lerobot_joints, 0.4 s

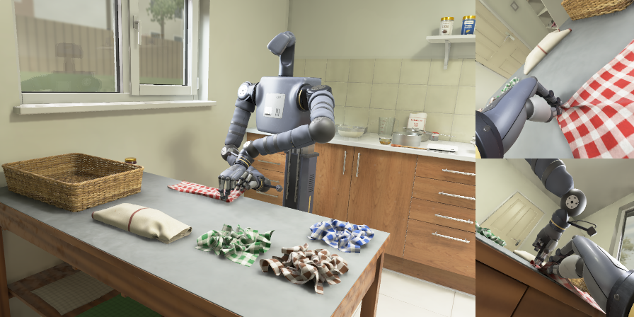R joints 18 8 -90 82 -94 -77 111, 411 110 28, 91 24 -34, 33 8 94, 0, tips 14 36 127, 24 47 124, 6 47 125, -10 40 59, -21 40 54. L joints 69 40 -105 112 15 -73 100, 524 144 23, 15 2 -99, -98 -11 -15, 0, tips 15 -38 125, 25 -49 125, 7 -52 127, -10 -43 56, -22 -42 51. Torso joints 710. Base. Camera 1388 1188 463, -65 -73 -21, -75 66 4
{"right_j1.pos": 17.7, "right_j2.pos": 8.1, "right_j3.pos": -89.8, "right_j4.pos": 82.3, "right_j5.pos": -93.7, "right_j6.pos": -76.5, "right_j7.pos": 110.8, "right_grip.pos": 0, "right_thumb_x.pos": 14.4, "right_thumb_y.pos": 35.6, "right_thumb_z.pos": 126.8, "right_index_x.pos": 23.9, "right_index_y.pos": 46.5, "right_index_z.pos": 124.5, "right_middle_x.pos": 6.0, "right_middle_y.pos": 47.4, "right_middle_z.pos": 125.2, "right_ring_x.pos": -9.7, "right_ring_y.pos": 39.9, "right_ring_z.pos": 59.1, "right_little_x.pos": -21.2, "right_little_y.pos": 40.1, "right_little_z.pos": 53.5, "left_j1.pos": 68.9, "left_j2.pos": 40.4, "left_j3.pos": -104.7, "left_j4.pos": 111.9, "left_j5.pos": 15.3, "left_j6.pos": -72.9, "left_j7.pos": 100.0, "left_grip.pos": 0, "left_thumb_x.pos": 14.5, "left_thumb_y.pos": -37.7, "left_thumb_z.pos": 125.3, "left_index_x.pos": 25.0, "left_index_y.pos": -48.6, "left_index_z.pos": 125.2, "left_middle_x.pos": 6.7, "left_middle_y.pos": -51.8, "left_middle_z.pos": 126.9, "left_ring_x.pos": -10.2, "left_ring_y.pos": -43.3, "left_ring_z.pos": 55.8, "left_little_x.pos": -22.0, "left_little_y.pos": -42.1, "left_little_z.pos": 50.7, "t1.pos": 709.7, "forward.pos": 0.0, "left.pos": 0.0, "turn_left.pos": 0.0}

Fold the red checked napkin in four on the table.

{"right_j1.pos": 17.2, "right_j2.pos": 8.6, "right_j3.pos": -88.8, "right_j4.pos": 85.2, "right_j5.pos": -93.3, "right_j6.pos": -77.3, "right_j7.pos": 112.4, "right_grip.pos": 0, "right_thumb_x.pos": 20.3, "right_thumb_y.pos": 84.9, "right_thumb_z.pos": 101.5, "right_index_x.pos": 16.7, "right_index_y.pos": 29.1, "right_index_z.pos": 114.9, "right_middle_x.pos": 3.9, "right_middle_y.pos": 29.0, "right_middle_z.pos": 113.2, "right_ring_x.pos": -9.7, "right_ring_y.pos": 41.0, "right_ring_z.pos": 56.9, "right_little_x.pos": -21.4, "right_little_y.pos": 41.5, "right_little_z.pos": 51.2, "left_j1.pos": 70.4, "left_j2.pos": 41.3, "left_j3.pos": -103.6, "left_j4.pos": 113.4, "left_j5.pos": 17.8, "left_j6.pos": -72.7, "left_j7.pos": 98.2, "left_grip.pos": 0, "left_thumb_x.pos": 20.8, "left_thumb_y.pos": -80.3, "left_thumb_z.pos": 102.0, "left_index_x.pos": 17.0, "left_index_y.pos": -29.8, "left_index_z.pos": 115.9, "left_middle_x.pos": 3.8, "left_middle_y.pos": -30.1, "left_middle_z.pos": 113.2, "left_ring_x.pos": -10.4, "left_ring_y.pos": -43.0, "left_ring_z.pos": 55.4, "left_little_x.pos": -21.6, "left_little_y.pos": -42.1, "left_little_z.pos": 50.7, "t1.pos": 709.7, "forward.pos": -0.1, "left.pos": 0.0, "turn_left.pos": 0.0}
